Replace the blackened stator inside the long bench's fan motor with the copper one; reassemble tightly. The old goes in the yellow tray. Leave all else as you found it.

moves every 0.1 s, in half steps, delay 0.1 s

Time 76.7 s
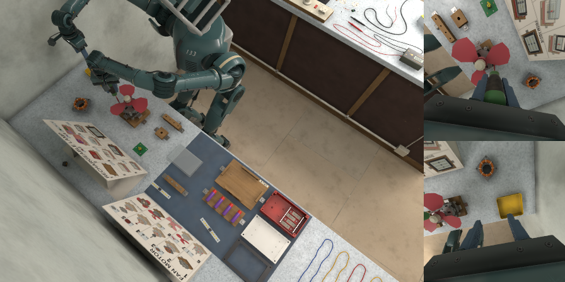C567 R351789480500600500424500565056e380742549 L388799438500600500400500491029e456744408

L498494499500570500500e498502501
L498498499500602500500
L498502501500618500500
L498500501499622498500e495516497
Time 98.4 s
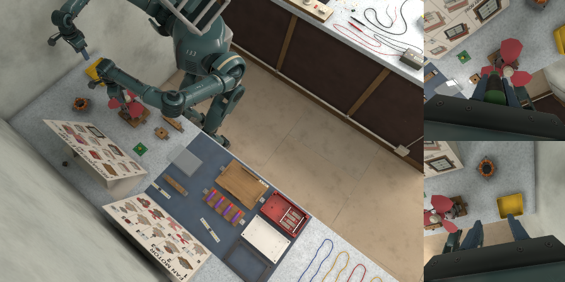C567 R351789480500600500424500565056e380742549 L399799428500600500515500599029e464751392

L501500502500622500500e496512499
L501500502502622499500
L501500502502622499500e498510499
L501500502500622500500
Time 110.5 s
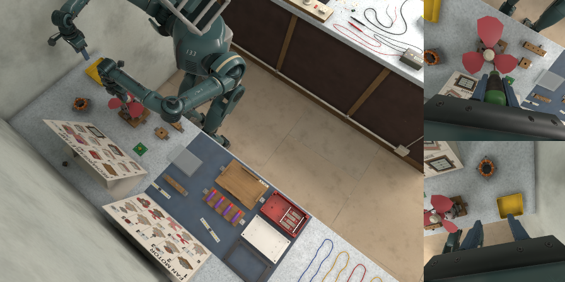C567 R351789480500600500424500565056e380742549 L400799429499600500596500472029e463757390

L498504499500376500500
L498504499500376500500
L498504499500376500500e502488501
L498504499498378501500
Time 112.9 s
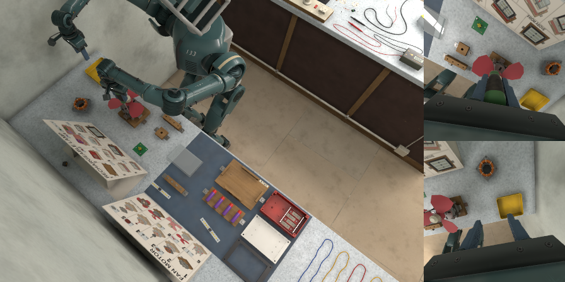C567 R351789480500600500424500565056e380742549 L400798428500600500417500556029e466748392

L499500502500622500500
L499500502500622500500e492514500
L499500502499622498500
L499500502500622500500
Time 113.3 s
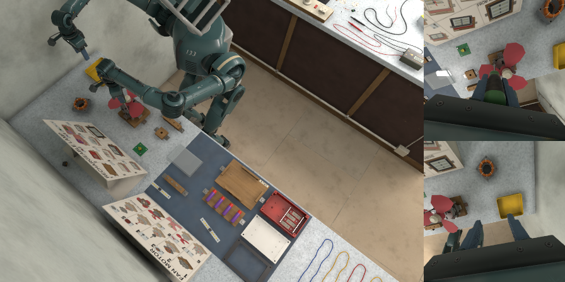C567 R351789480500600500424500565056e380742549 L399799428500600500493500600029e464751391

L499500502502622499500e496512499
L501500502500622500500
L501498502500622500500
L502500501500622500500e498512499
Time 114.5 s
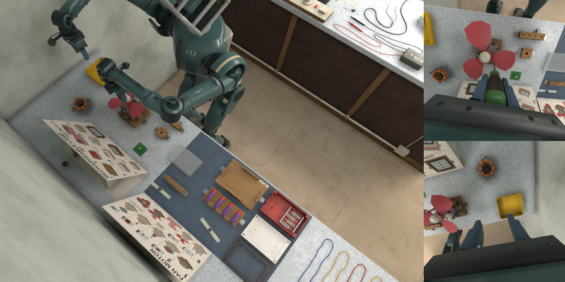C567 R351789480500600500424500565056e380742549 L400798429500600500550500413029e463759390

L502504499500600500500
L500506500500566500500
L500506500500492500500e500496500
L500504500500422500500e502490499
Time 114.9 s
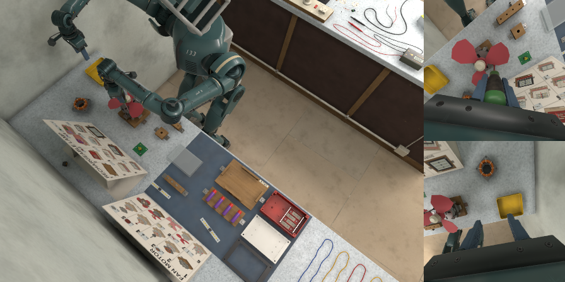C567 R351789480500600500424500565056e380742549 L400799429500600500511500401029e463760390

L498504501500386500500
L498504501500378500500
L498504501498378501500e502490501
L498504501498378501500
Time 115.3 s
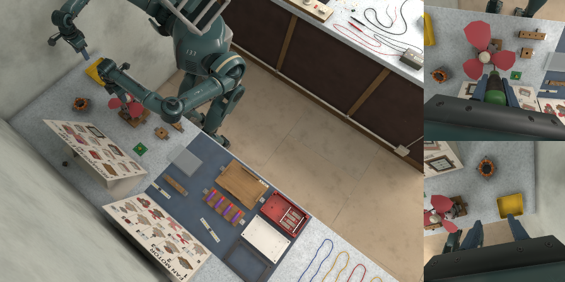C567 R351789480500600500424500565056e380742549 L400799429499600500582500442029e463758390

L496504501500378500500
L496504499500378500500e499486504
L498504499500378500500
L498504499500378500500
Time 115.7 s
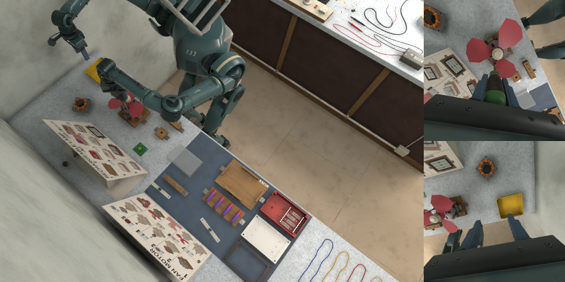C567 R351789480500600500424500565056e380742549 L399799429500600500596500527029e463756391

L498504499500378500500
L498504499500376500500e504486501
L499504498498376501500
L499504498500378500500
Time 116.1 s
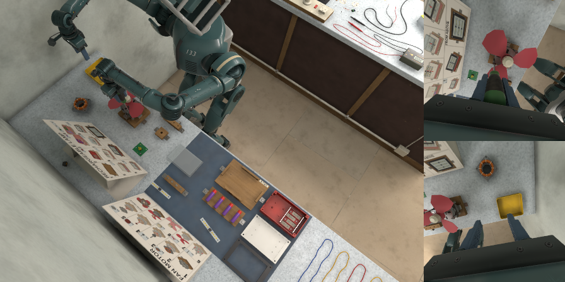C567 R351789480500600500424500565056e380742549 L399799429500600500540500592029e464753391

L499504498500380500500e504486501
L501504498500378500500
L501504498498378501500
L501504498500378500500e505482503
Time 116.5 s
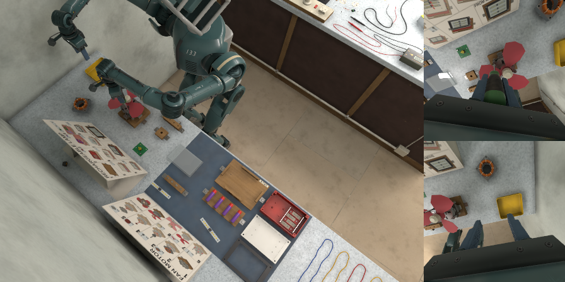C567 R351789480500600500424500565056e380742549 L399799428500600500455500589029e464751391

L501504498500378500500
L502504499498378501500
L502504499498378501500e505480505
L502504499500386500500
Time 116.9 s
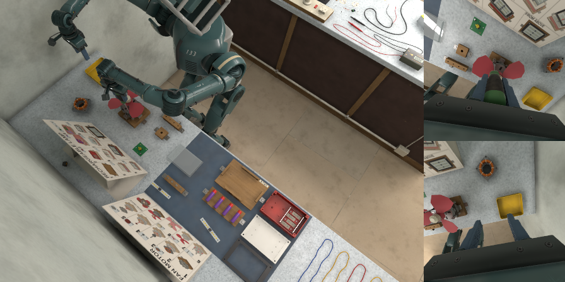C567 R351789480500600500424500565056e380742549 L400799428500600500402500521029e466746392

L502504499500428500500
L500504500498472501500
hold
hold
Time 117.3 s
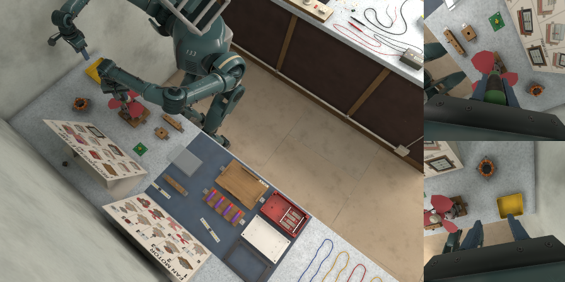C567 R351789480500600500424500565056e380742549 L400799428500600500401500489029e466745392

L499500498500516500500
L499496498500538500500
L498496499500572500500
L498496499500602500500e495514497
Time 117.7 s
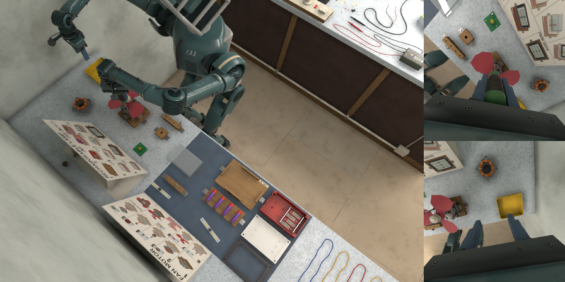C567 R351789480500600500424500565056e380742549 L400799428500600500401500517029e466747392

L498498501500618500500
L499500502500622500500e494514500
L497500503500622500500
L499500502499622498500
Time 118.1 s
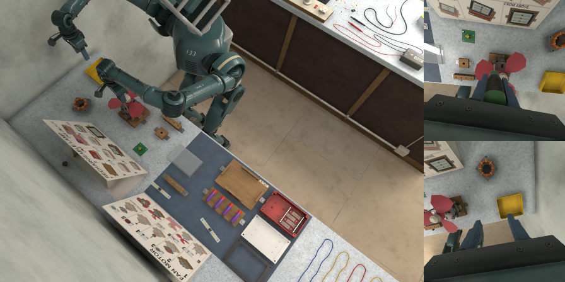C567 R351789480500600500424500565056e380742549 L399798428499600500450500587029e465750391

L499500502500622500500e494514500
L499500502500622500500
L501500502500622500500
L501500502500624500500e496510499
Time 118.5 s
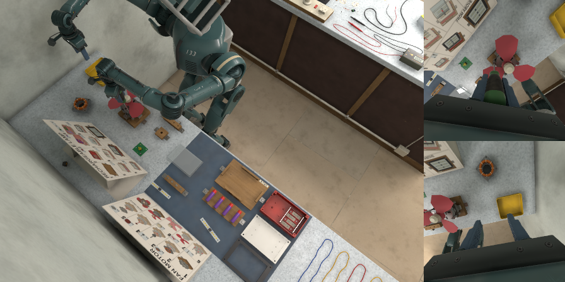C567 R351789480500600500424500565056e380742549 L399798429500600500536500593029e464754391

L501500502500624500500
L501498502500622500500
L502500501499622498500e498508501
L502500501499622498500
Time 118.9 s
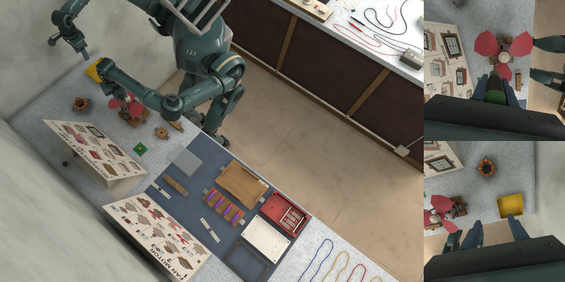C567 R351789480500600500424500565056e380742549 L399798429500600500596500529029e463756391

L502500501502622499500
L502500499502622499500
L501500498500622500500e499506498
L502500499500622500500
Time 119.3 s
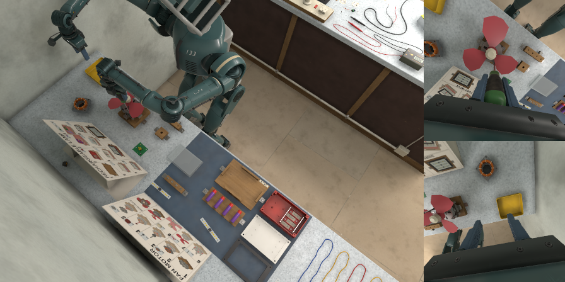C567 R351789480500600500424500565056e380742549 L400799429500600500583500444029e463758391

L502498499500622500500
L502500499502618499500e501508498
L502504499502600499500
L499508498500566500500
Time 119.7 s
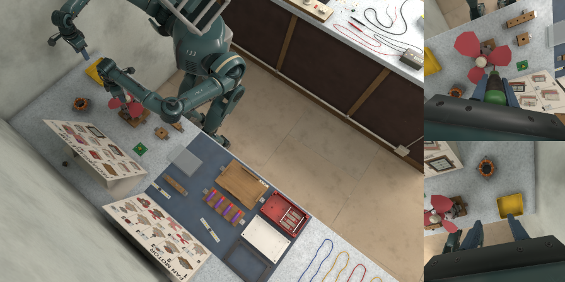C567 R351789480500600500424500565056e380742549 L400799429500600500514500401029e463760390

L500506500500492500500
L498504501500422500500e502494499
L499504502500386500500
L499504502500378500500
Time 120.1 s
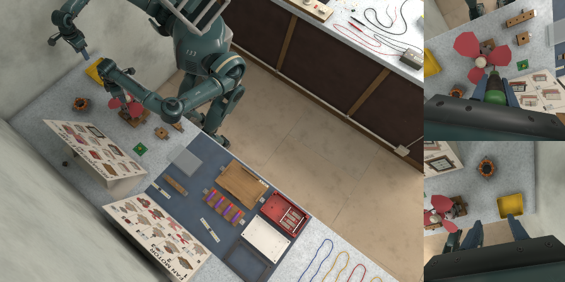C567 R351789480500600500424500565056e380742549 L400799429500600500549500413029e463759390

L498504501498378501500e501492502
L496504501500376500500
L496504501500376500500e502488501
L498504501498376501500
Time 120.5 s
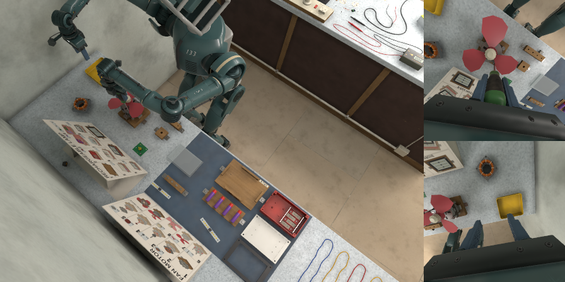C567 R351789480500600500424500565056e380742549 L400799429500600500598500483029e463757391

L498504499498378501500
L498504499500378500500e502490501
L497504497500376500500
L499504498500376500500
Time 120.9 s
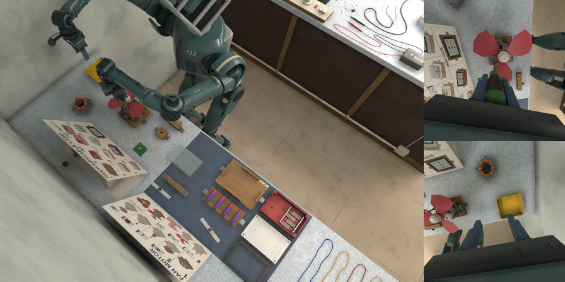C567 R351789480500600500424500565056e380742549 L399799429500600500576500565029e463755391

L499504498498376501500e504484501
L499504498498376501500
L499504496500378500500
L501504496500378500500
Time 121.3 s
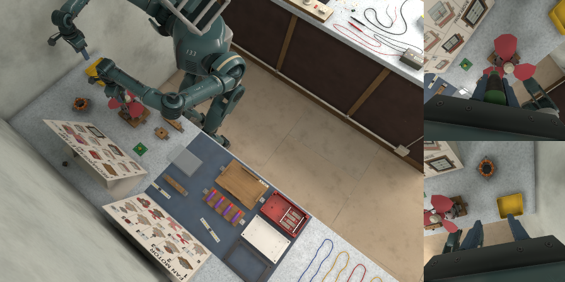C567 R351789480500600500424500565056e380742549 L399799428500600500497500600029e464753391

L501504498500378500500e504484501
L501504498498378501500
L502504499498378501500
L502504499500378500500e505480505
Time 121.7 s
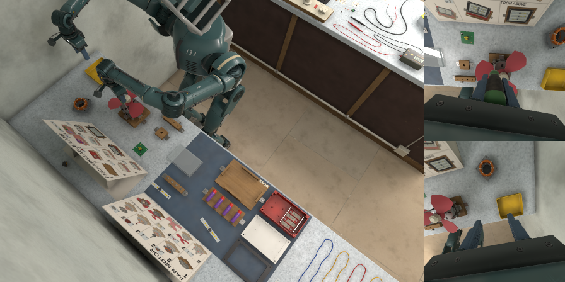C567 R351789480500600500424500565056e380742549 L400799428499600500421500561029e465750391

L502504499500378500500
L502504499500386500500
L502504499500426500500
hold
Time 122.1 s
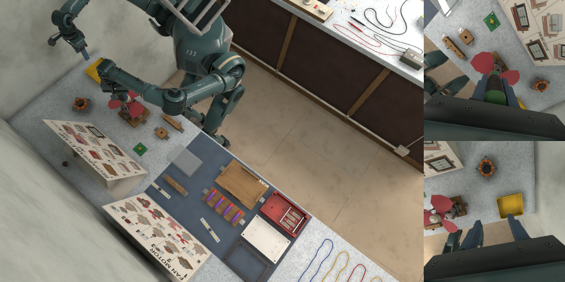C567 R351789480500600500424500565056e380742549 L400799428499600500400499491029e466746392

L500504500499494498500
hold
hold
L500492500500512500500
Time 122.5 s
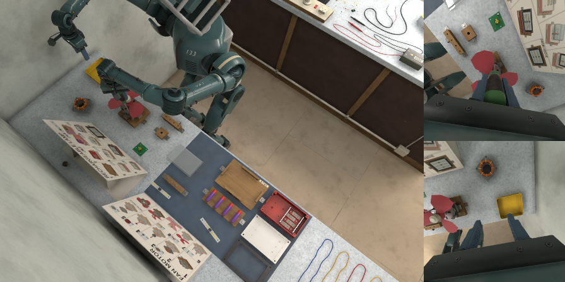C567 R351789480500600500424500565056e380742549 L400799428500600500401500489029e466746392

L500484500500530500500
L500482500500564500500e499496502
L502490499500598500500e498504499
L504496501500614500500e498512494
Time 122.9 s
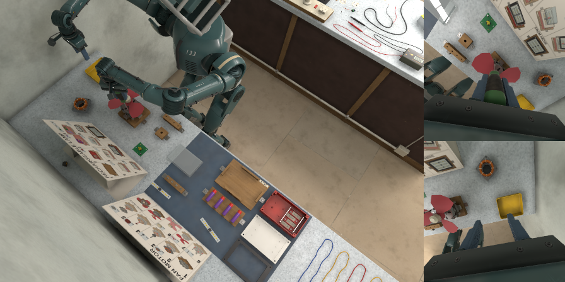C567 R351789480500600500424500565056e380742549 L400796428500600500405500533029e466746392

L509498502500618500500
L514500505500618500500
L517500508500618500500e503514489
L521500511499618498500e504510491
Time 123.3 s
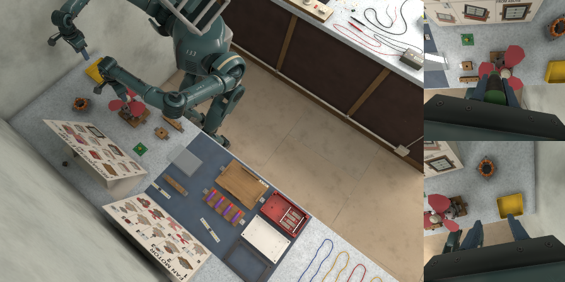C567 R351789480500600500424500565056e380742549 L403796429499600500464500593029e466750390

L522498515499618498500e502510493
L522500519501618498500e500514494
L521500524502618499500e499512496
L517500525500618500500
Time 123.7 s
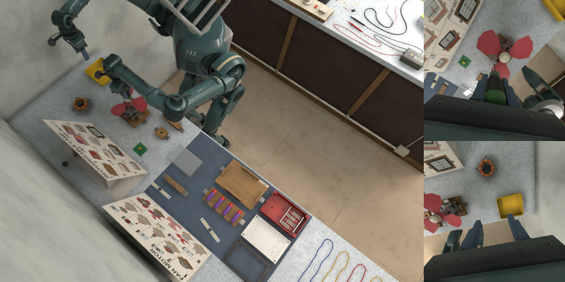C567 R351789480500600500424500565056e380742549 L407796433500600500548500588029e467752388

L515500525500616500500
L513500526499616498500
L508500525500618500500e489510507
L506500523502618499500e491508506
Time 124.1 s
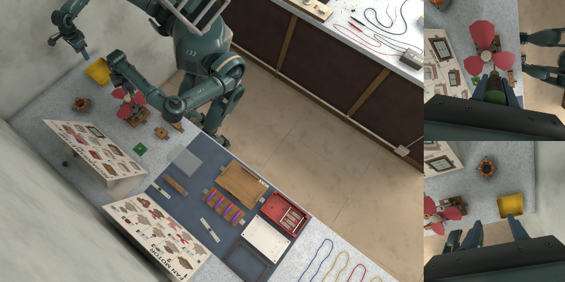C567 R351789480500600500424500565056e380742549 L410796438500600500598500521029e465756389

L505500519502618499500e491510506
L503500512500618500500e493506506
L502500508500618500500e499492504
L501504504500618500500e502496499
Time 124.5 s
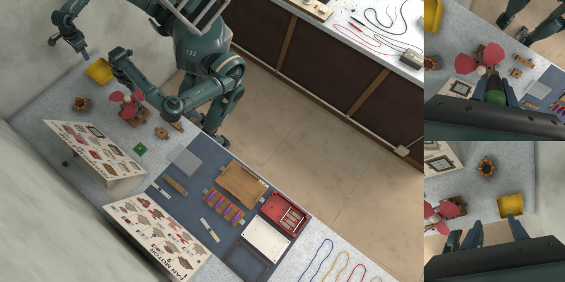C567 R351789480500600500424500565056e380742549 L411796441500600500579500439029e463756390

L502508501500618500500
L501512498502618499500
L499512498502610499500e497522497
L499514498500570500500e499510498
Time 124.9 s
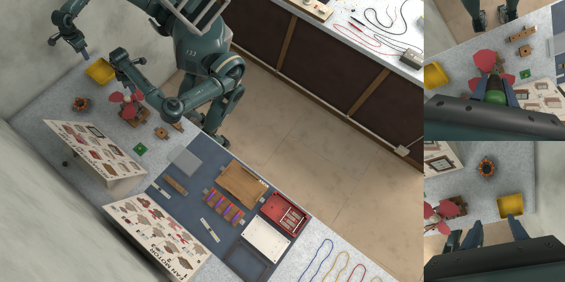C567 R351789480500600500424500565056e380742549 L411798441500600500507500400029e463760390

L500514500
L500508500500504500500
hold
hold
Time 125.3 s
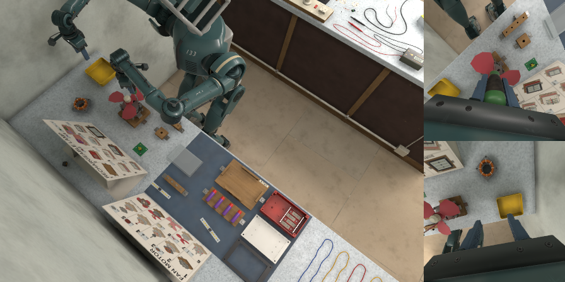C567 R351789480500600500424500565056e380742549 L411800441500600500495500400029e463760389

hold
L500506500500450500500
L500506500500400500500
L498506501500380500500e501488502
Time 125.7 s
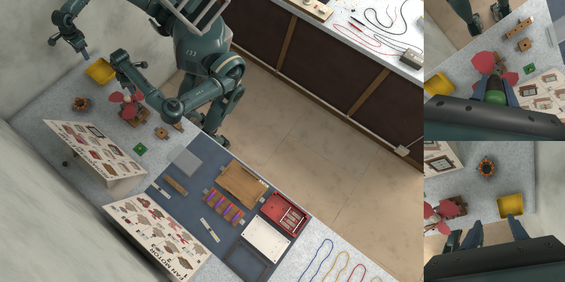C567 R351789480500600500424500565056e380742549 L411799441500600500529500404029e463760389

L498506501500378500500
L498506501500376500500
L498504501500378500500e504482501
L498504501500378500500
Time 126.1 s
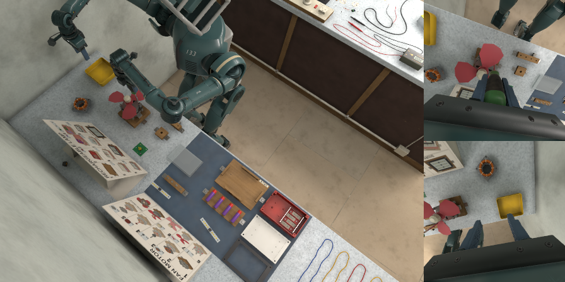C567 R351789480500600500424500565056e380742549 L410800441500600500592500461029e464757390

L498504501500378500500
L498504499500378500500e503482503
L498504499500378500500
L498504499500376500500
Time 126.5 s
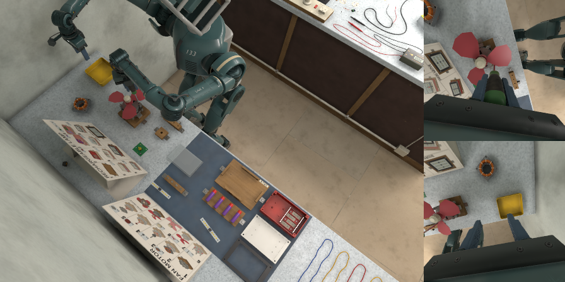C567 R351789480500600500424500565056e380742549 L410800441500600500588500547029e465753390

L498504499500376500500e505482503
L498504499500378500500
L499504498500378500500e507476504
L499504498500378500500
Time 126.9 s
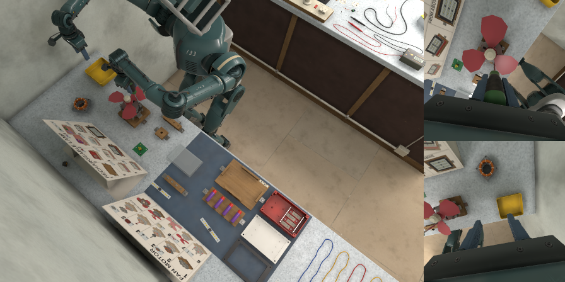C567 R351789480500600500424500565056e380742549 L410800441500600500519500598029e466748391

L499504498500378500500
L501504498500378500500e507476504
L501504498498378501500
L501504498498378501500
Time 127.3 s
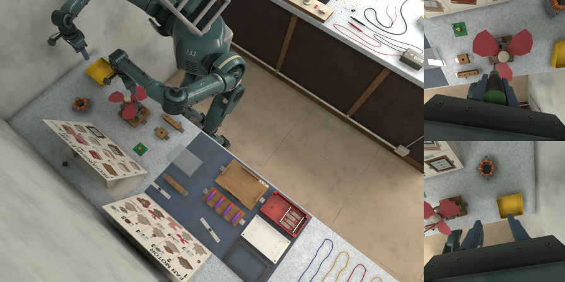C567 R351789480500600500424500565056e380742549 L410800441500600500436500577029e467743392

L501504498500378500500e509472510
L501504498500378500500
L502504499498386501500
L502504499498426501500
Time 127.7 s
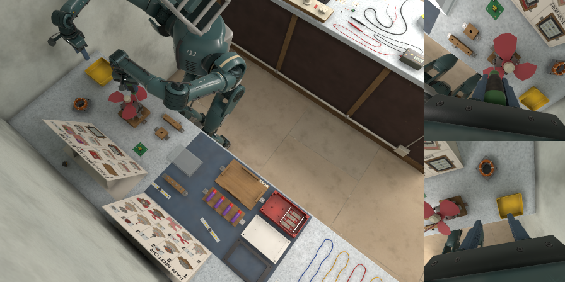C567 R351789480500600500424500565056e380742549 L410800440500600501400500501029e469738394

hold
hold
hold
L500498500500514500500
L500494500500536500500e498500501
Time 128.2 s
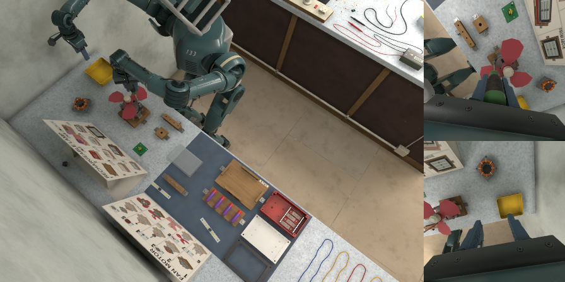C567 R351789480500600500424500565056e380742549 L411800440500600500400500490029e469738394

L498494501500572500500
L498498501500604500500
L498500499500618500500e491528490
L498500499500620500500
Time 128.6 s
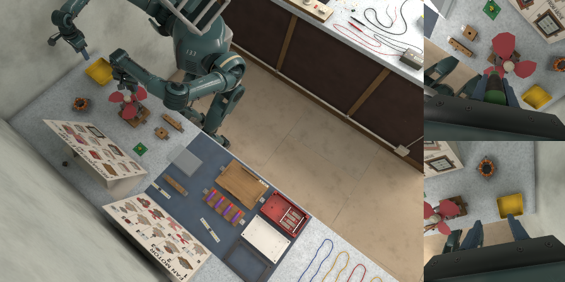C567 R351789480500600500424500565056e380742549 L410799441500600500412499547029e468742392

L498500501500622500500
L499500502500622500500e491524496
L499500502500622500500
L499500502500622500500
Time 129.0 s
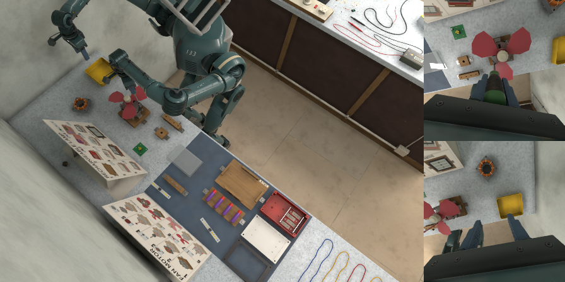C567 R351789480500600500424500565056e380742549 L410799441500600500481500598029e466747391

L501500502500622500500e493518498
L501500502500622500500
L501500504500622500500
L501500502500622500500
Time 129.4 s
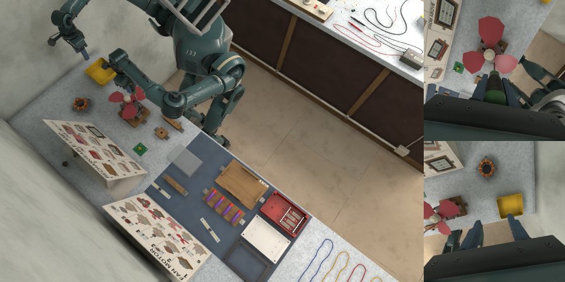C567 R351789480500600500424500565056e380742549 L410799441500600500565500576029e465752390

L502500501500622500500e496514499
L502500501500622500500
L502500499500622500500
L502500499500624500500e496516499
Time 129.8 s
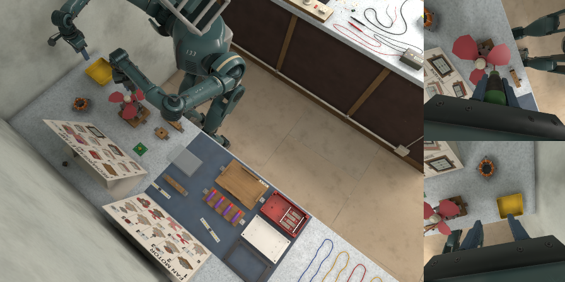C567 R351789480500600500424500565056e380742549 L410799441500600500600500497029e464756390

L502500499500624500500
L502498499500622500500
L500500500500622500500e498512499
L502500499500618500500
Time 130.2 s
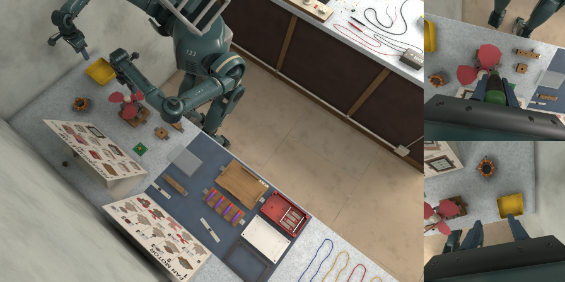C567 R351789480500600500424500565056e380742549 L411799441500600500559500419029e463759390

L500504500500600500500
L500508500500566500500
L500506500500492500500
L500504500500422500500e504490499
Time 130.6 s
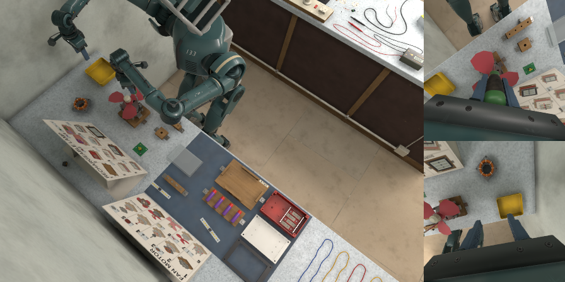C567 R351789480500600500424500565056e380742549 L411800441500600500504500400029e463761390

L498504501500386500500
L498504501500378500500
L498504501500376500500e502484501
L498504501500376500500
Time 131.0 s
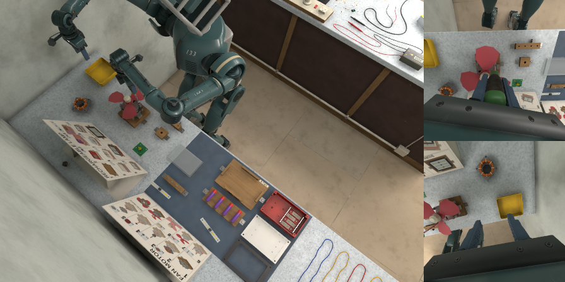C567 R351789480500600500424500565056e380742549 L411800441500600500574500433029e463758390

L498504501500376500500
L498504501500376500500e503480503
L498504499500376500500
L498504499500378500500
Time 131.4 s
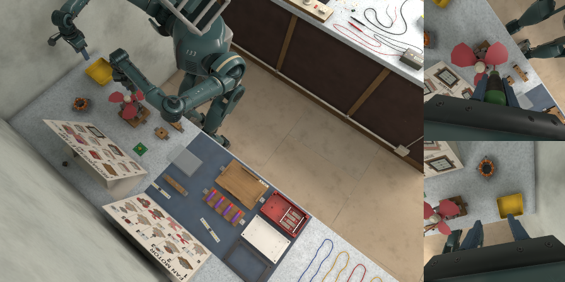C567 R351789480500600500424500565056e380742549 L410800441500600500599500516029e464754390

L498504499500378500500
L499504498500376500500e505480503
L499504498500376500500
L499504498500376500500
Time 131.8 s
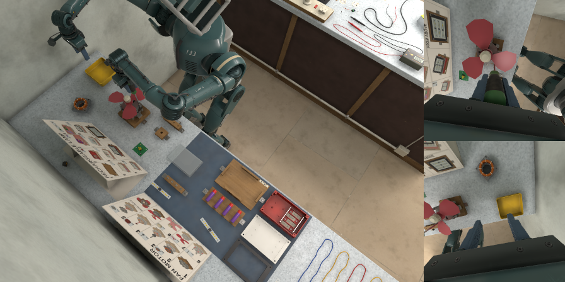C567 R351789480500600500424500565056e380742549 L410800441500600500550500586029e465751391

L499504498500378500500e507476504
L501504498500378500500
L501504498498378501500
L501504498498376501500e508474506
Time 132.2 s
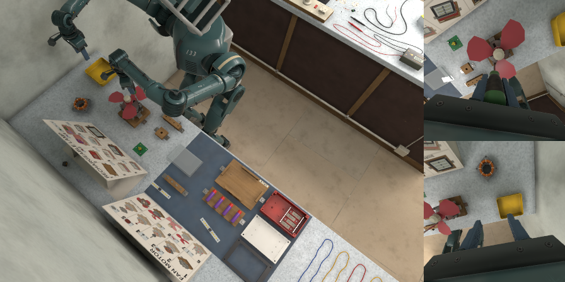C567 R351789480500600500424500565056e380742549 L410799441500600500465500594029e467746391

L501504498500376500500
L501504498500378500500
L502504499500378500500e509470510
L502504499498386501500
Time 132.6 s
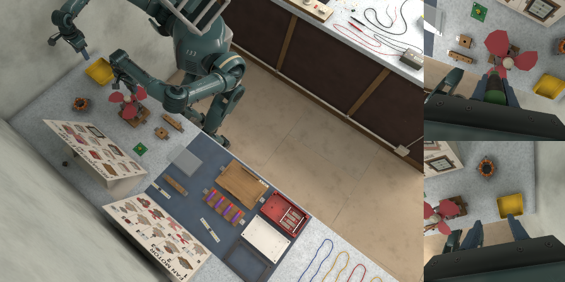C567 R351789480500600500424500565056e380742549 L410799440500600501405500532029e468740393

L502504499498426501500
L500504500500470500500
hold
hold
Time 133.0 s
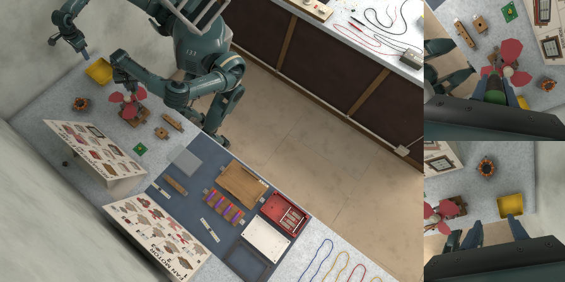C567 R351789480500600500424500565056e380742549 L411799441500600500401500489029e469738394

L500500500500516500500
L500496500500536500500
L498496499500572500500
L498498499500602500500e492520494
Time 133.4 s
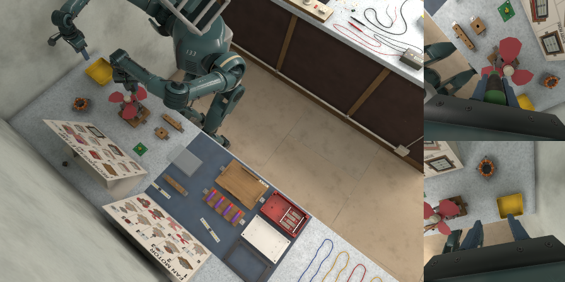C567 R351789480500600500424500565056e380742549 L411799441500600500400500508029e468740393

L498498501500618500500
L498498501500622500500
L498500501500622500500e492524494
L498500501499622498500
